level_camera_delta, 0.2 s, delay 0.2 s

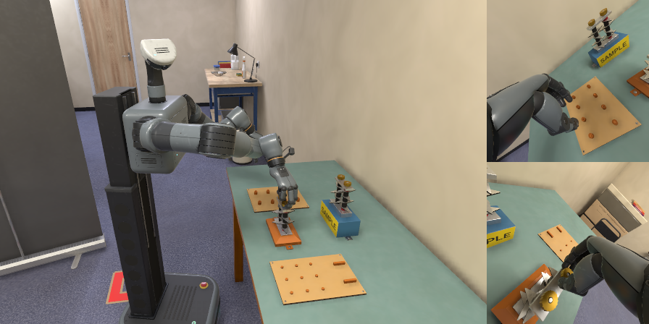R 157 597 985, 0 100 0, 40 0 -92, 19, tips 17 26 123, 25 60 124, 6 64 124, -14 43 56. L 80 551 1277, 0 100 -1, -99 0 -16, 35, tips 17 -21 124, 26 -72 124, 6 -73 124, -13 -40 67. Base. Camera 754, 0 40 91, 100 0 0

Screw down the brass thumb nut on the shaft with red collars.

R500500499500494500505t500497500i500503500m500503500r500500500 L500500499500500500501t500500500i500500500m500500500r500500500 B500500500
